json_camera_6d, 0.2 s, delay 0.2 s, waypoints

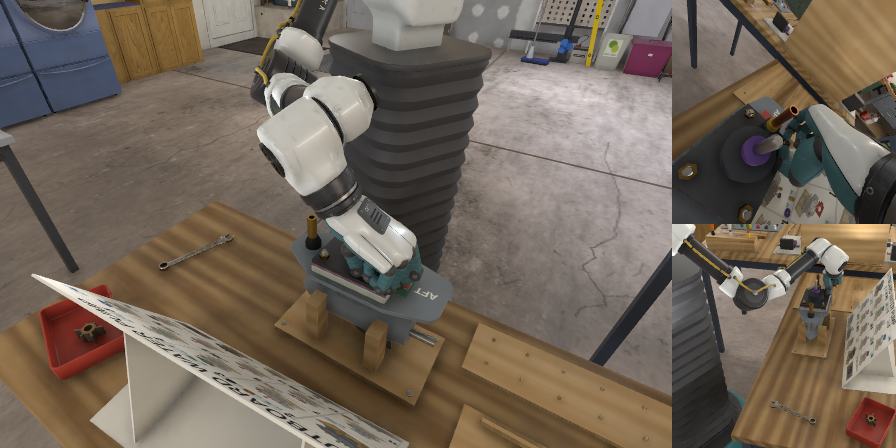R 59 81 503, -1 79 61, 93 24 -29, 0, tips 17 37 105, 19 59 107, 6 44 67, -10 40 60, -21 40 54. Base. Camera 562, 1 -79 -61
{"arm": {"position": [0.059, 0.081, 0.503], "rotation": [0.371, -0.566, 0.737, 0.929, 0.237, -0.286], "gripper": 0.000, "thumb": [0.017, 0.037, 0.105], "index": [0.019, 0.059, 0.107], "middle": [0.006, 0.044, 0.067], "ring": [-0.010, 0.040, 0.060], "little": [-0.021, 0.040, 0.054]}, "base": [0.000, 0.000, 0.000]}

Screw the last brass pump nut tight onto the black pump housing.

{"arm": {"position": [0.059, 0.082, 0.502], "rotation": [0.047, -0.610, 0.791, 0.999, 0.038, -0.029], "gripper": 0.004, "thumb": [0.017, 0.034, 0.105], "index": [0.018, 0.061, 0.106], "middle": [0.006, 0.044, 0.070], "ring": [-0.010, 0.040, 0.063], "little": [-0.021, 0.040, 0.056]}, "base": [0.000, 0.000, 0.000]}
